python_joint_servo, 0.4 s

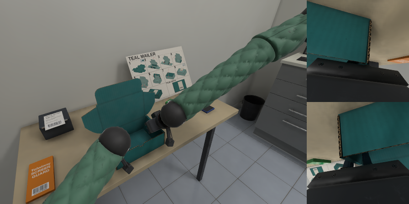R joints 120 15 -127 106 64 -54 102, 832 61 40, 65 4 -76, -4 100 2, 22. L joints 67 53 -64 116 47 -83 60, 819 264 27, 62 2 -79, -4 100 0, 9. Torso joints 467. Base. Camera 385 313 504, 73 -43 -54, -52 -85 -2
right.servo_j([2.090, 0.264, -2.216, 1.854, 1.119, -0.946, 1.778])
right.gripper.move(0.022)
left.servo_j([1.168, 0.930, -1.111, 2.031, 0.828, -1.448, 1.041])
left.gripper.move(0.009)
torso.move(0.467)
base.move(0.000, 0.000, 0.000)

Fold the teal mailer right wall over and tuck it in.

right.servo_j([2.092, 0.259, -2.222, 1.850, 1.135, -0.960, 1.765])
right.gripper.move(0.013)
left.servo_j([1.164, 0.933, -1.111, 2.038, 0.813, -1.436, 1.043])
left.gripper.move(0.000)
